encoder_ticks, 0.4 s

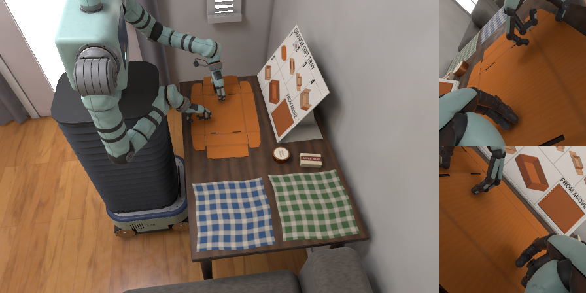R joints 0 11 -51 112 -3 -93 84, 315 -41 15, 8 0 -100, 100 -6 8, 36, tips 13 7 94, 13 73 95, 5 37 63. L joints 22 28 -32 93 79 -76 -23, 412 106 15, 0 0 -100, -27 96 0, 44, tips 13 -14 104, 18 -70 105, 3 -71 105. Torso joints 297. Base. Camera 290 -987 1063, 7 60 -79, 99 -13 -1
2050,2168,1467,3327,2018,992,3000,36,13,7,94,13,73,95,5,37,63,2295,2362,1689,3103,2945,1184,1787,44,13,-14,104,18,-70,105,3,-71,105,297,0,0,2048

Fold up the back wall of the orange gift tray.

2050,2167,1467,3326,2018,991,2999,36,13,6,94,13,73,95,5,37,63,2262,2405,1711,3120,2977,1194,1751,49,13,-9,105,18,-69,105,3,-71,105,297,0,0,2048
